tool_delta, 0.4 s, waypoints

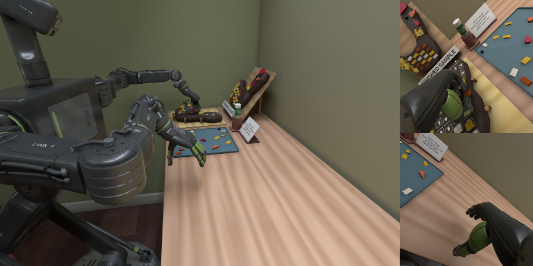R -62 374 607, -1 100 0, 100 1 7, 88, tips 15 -5 124, 21 98 125, 4 98 126, -12 99 122, -28 99 105. L -59 388 1167, -10 99 1, -99 -10 4, 3, tips 17 -33 106, 18 -59 108, 6 -44 65, -10 -41 58, -21 -41 52. Base. Camera 461, -2 41 91, 100 4 0

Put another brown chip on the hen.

R500500500t500500500i500500500m500501499r500500500l500501500 L404546505494501487497t500497498i501505498m500499500r499499499l500500500 B500500500
